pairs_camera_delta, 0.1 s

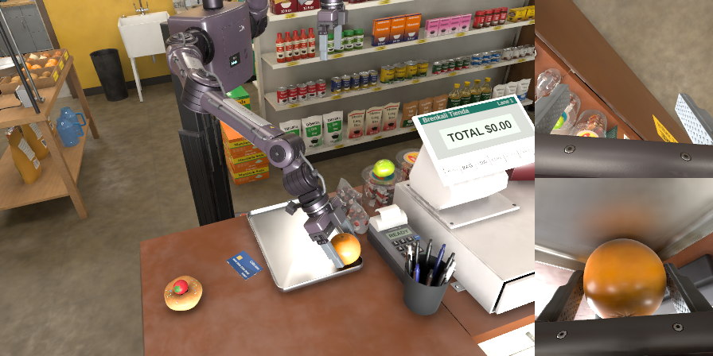R 189 174 907, 54 82 18, 54 -50 68, 79. L 192 -388 1145, 7 83 56, 46 -52 72, 110. Camera 698, -8 -83 -55

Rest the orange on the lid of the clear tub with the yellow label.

R: position x=+0 y=+0 z=+1 rotation rx=+0.1 ry=+0.0 rz=+0.0 grip=-3 | L: position x=+0 y=+0 z=+0 rotation rx=-0.1 ry=+0.0 rz=+0.0
